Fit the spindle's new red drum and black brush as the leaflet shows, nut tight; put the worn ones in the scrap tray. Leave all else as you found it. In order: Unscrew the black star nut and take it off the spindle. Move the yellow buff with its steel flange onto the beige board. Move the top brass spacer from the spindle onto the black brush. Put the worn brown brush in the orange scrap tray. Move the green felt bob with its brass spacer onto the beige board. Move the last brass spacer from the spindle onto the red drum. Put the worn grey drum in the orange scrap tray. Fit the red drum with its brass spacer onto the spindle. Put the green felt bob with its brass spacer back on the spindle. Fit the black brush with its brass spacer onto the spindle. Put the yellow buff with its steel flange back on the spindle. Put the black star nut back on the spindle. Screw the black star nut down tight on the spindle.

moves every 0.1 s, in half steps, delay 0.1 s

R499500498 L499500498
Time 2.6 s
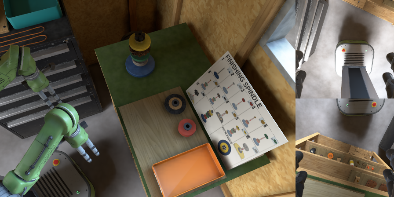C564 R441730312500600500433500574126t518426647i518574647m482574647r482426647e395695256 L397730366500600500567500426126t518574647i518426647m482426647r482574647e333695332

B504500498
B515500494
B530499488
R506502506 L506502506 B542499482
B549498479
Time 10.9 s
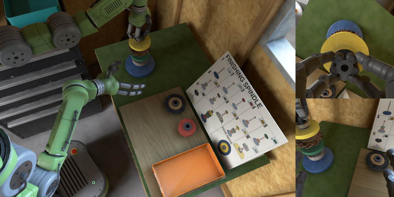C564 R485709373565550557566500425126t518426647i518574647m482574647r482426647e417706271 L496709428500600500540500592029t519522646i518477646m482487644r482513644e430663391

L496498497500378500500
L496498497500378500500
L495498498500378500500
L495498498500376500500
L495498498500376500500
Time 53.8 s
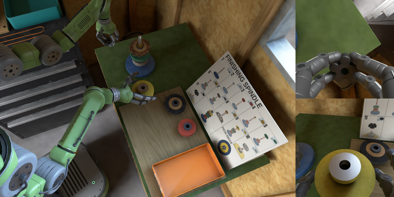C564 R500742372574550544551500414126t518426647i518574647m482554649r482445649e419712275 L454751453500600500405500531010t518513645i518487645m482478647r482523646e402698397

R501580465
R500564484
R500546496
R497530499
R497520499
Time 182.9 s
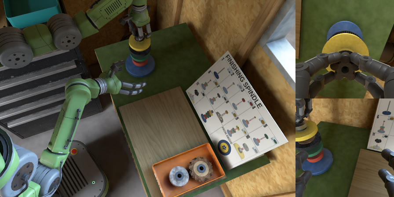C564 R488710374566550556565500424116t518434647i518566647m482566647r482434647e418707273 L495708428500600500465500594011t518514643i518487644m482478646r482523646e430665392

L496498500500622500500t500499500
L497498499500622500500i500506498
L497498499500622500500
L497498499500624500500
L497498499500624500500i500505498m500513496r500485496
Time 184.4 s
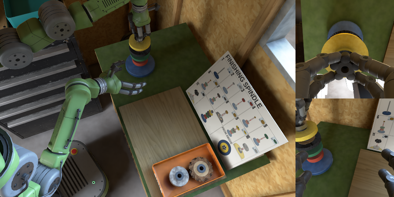C564 R488710374566550556565500424116t518434647i518566647m482566647r482434647e418707273 L496708429500600500525500403011t518514643i518487644m482478646r482523646e428649390

L495496496500530500500t501500500i500505498m500513496r500486496
Lt500500501i500504498
Lt500499500i500506498m500515495r500484495
Li500505498m500512496r500488496
Lt500500499i500502499m500504499r500496499
Lt500501500i500499500m500499500r500501500
Lt500502500m500499500r500501500
L496498497t500502500i500498500m500499500r500502500
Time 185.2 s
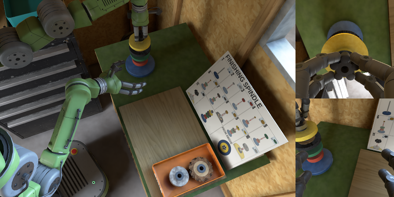C564 R488710374566550556565500424116t518434647i518566647m482566647r482434647e418707273 L496708428500600500512500401014t519515644i518485644m482475646r482525646e428648390

Lt500503500i500498500m500498500r500503500
Lt500507501i500491501m500495500r500506500
Lt500510502i500485502m500493500
Lt500511502i500483502m500495500r500503500
Lt500507502i500488502m500498500
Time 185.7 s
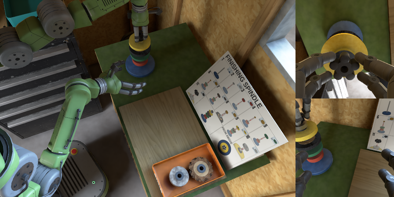C564 R488710374566550556565500424116t518434647i518566647m482566647r482434647e418707273 L496708428500600500512500401038t519526645i518472646m482469646r482530646e428648390

L496498497500492500500t500504501i500496501
Re501498502 L496498497500452500500i500501500e505540504
L496498497500408500500i500502500
L495502496500382500500
L498498497500378500500
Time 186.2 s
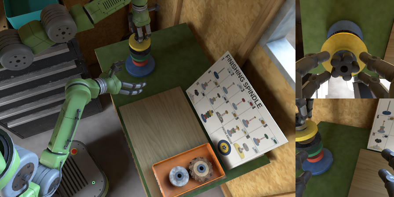C564 R488709374566550556565500424116t518434647i518566647m482566647r482434647e418707273 L496708428500600500561500421045t519530646i518469646m482469646r482530646e429655391

L497500495500378500500
L498496497502378499500
L496498497500376500500
L497498499500378500500
L497498499500378500500
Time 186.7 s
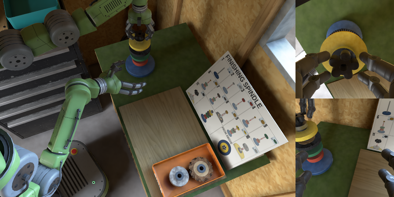C564 R488710374566550556565500424116t518434647i518566647m482566647r482434647e418707273 L496708428500600500598500517045t519530646i518469646m482469646r482530646e430660391

L496500497500378500500
L496498497500378500500
L497498499501376502500
L497498499500378500500
L497498499500378500500
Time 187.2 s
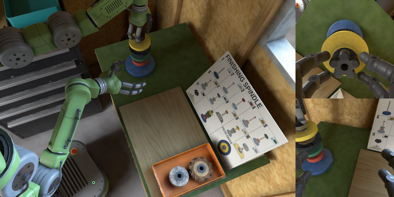C564 R488710374566550556565500424116t518434647i518566647m482566647r482434647e418707273 L496708428500600500530500595045t519530646i518469646m482469646r482530646e431663392

L496500500500378500500
L495498498500376500500
L493498499500376500500
L495498498500378500500
L495498498500378500500
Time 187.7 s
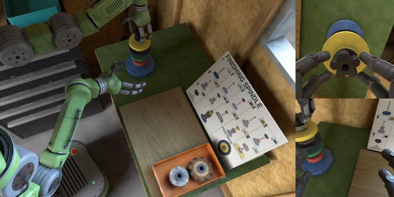C564 R488710374566550556565500424116t518434647i518566647m482566647r482434647e418707273 L496708429500600500430500571045t519530646i518469646m482469646r482530646e431664392

L495498498500378500500
L495498498500378500500
L495496498500378500500
L494498497500376500500
L494498497500376500500
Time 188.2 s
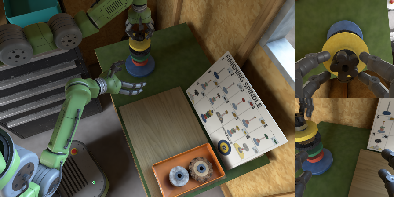C564 R488710374566550556565500424116t518434647i518566647m482566647r482434647e418707273 L496708429500600500402500482045t519530646i518469646m482469646r482530646e431665392

L494500497500378500500
L495498498500386500500
L495498498500426500500
L496498497500470500500
hold
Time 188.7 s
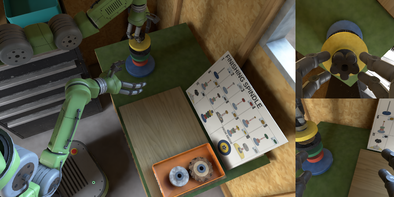C564 R488710374566550556565500424116t518434647i518566647m482566647r482434647e418707273 L495708429500600500451500413045t519530646i518469646m482469646r482530646e430666392

L496498497
hold
hold
L495498498
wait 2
L496496497
hold
